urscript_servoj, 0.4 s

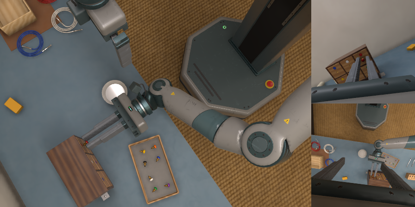R joints 104 23 -91 96 -77 93 -107, 599 -64 1203, 0 0 -100, 0 100 0, 128. L joints 57 16 -106 78 -37 -76 -81, 789 52 934, 100 0 -1, 0 -94 -34, 20. Torso joints 828. Camera 672 226 1803, -12 -18 -98, -83 56 0
servoj([1.8081, 0.4000, -1.5849, 1.6739, -1.3479, 1.6255, -1.8630]) # right
rq_move(0) # right
servoj([1.0019, 0.2717, -1.8415, 1.3614, -0.6371, -1.3271, -1.4187]) # left
rq_move(214) # left
set_torso([0.828])

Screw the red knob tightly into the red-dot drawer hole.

servoj([0.8434, 0.2923, -1.5717, 1.3570, -0.8007, -1.2061, -0.5337]) # left
